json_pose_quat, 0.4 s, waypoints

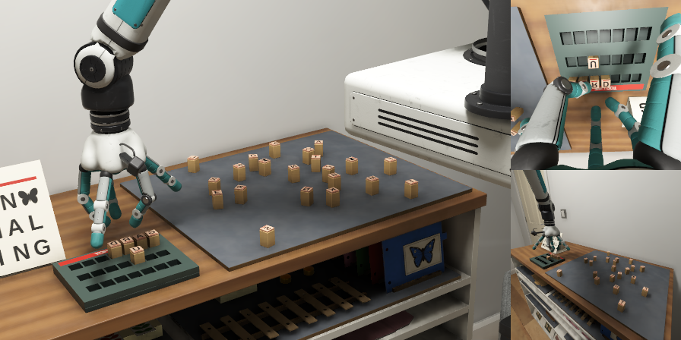R 527 362 928, 1 0 -100, 88 47 1, 33, tips 0 -25 147, 112 -37 129, 15 20 147, -15 20 147, -112 -36 130. Base. Camera -535 853 1444, 76 -54 -36, -59 -80 -4
{"arm": {"position": [0.527, 0.362, 0.928], "rotation": [0.004, 0.514, 0.858, 0.002], "gripper": 0.033, "thumb": [0.000, -0.025, 0.147], "index": [0.112, -0.037, 0.129], "middle": [0.015, 0.020, 0.147], "ring": [-0.015, 0.020, 0.147], "little": [-0.112, -0.036, 0.130]}, "base": [0.000, 0.000, 0.000]}

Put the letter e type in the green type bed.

{"arm": {"position": [0.543, 0.315, 0.949], "rotation": [0.016, 0.242, 0.970, -0.003], "index": [0.112, -0.037, 0.130], "middle": [0.015, 0.019, 0.147], "little": [-0.113, -0.036, 0.130]}}
